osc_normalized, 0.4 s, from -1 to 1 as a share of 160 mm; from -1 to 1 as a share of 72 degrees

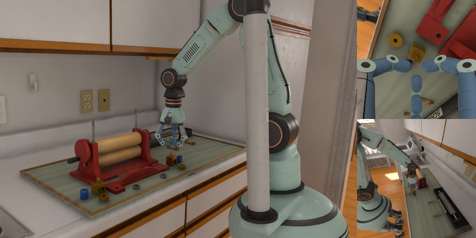R 350 41 91, 0 0 -100, 100 1 0, 20, tips 0 -18 132, 15 9 133, -15 9 132. Base. Camera -379 868 426, 63 -75 -21, -76 -65 4

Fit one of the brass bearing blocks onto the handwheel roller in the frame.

[-0.005, 0.000, -0.029, 0.000, 0.000, 0.007, 0.72, 0.000, 0.000, 0.000, 0.000, 0.000, 0.000, 0.000, 0.000, 0.000, 0.000, 0.000, 0.000]
